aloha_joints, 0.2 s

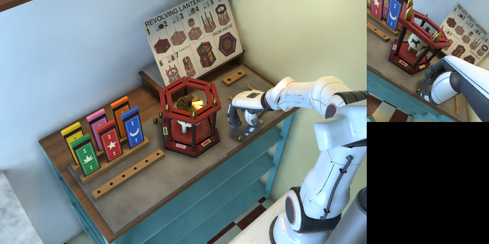R joints 35 -6 140 48 29 -90, 460 -166 93, 0 0 -100, 100 0 0, 27, tips 22 43 177, 34 91 178, 9 91 178, -14 57 94, -30 56 85. Torso joints 483. Base. Camera -92 539 1129, 52 -41 -75, -64 -77 -2
[0.614, -0.108, 2.439, 0.845, 0.503, -1.563, 0.20, 0.022, 0.043, 0.177, 0.034, 0.091, 0.178, 0.009, 0.091, 0.178, -0.014, 0.057, 0.094, -0.030, 0.056, 0.085, 0.483, 0.000, 0.000, 0.000]

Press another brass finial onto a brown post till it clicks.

[0.613, -0.086, 2.458, 0.940, 0.468, -1.649, 0.20, 0.022, 0.043, 0.176, 0.034, 0.091, 0.178, 0.009, 0.090, 0.177, -0.015, 0.057, 0.094, -0.030, 0.056, 0.085, 0.483, 0.000, 0.000, 0.000]
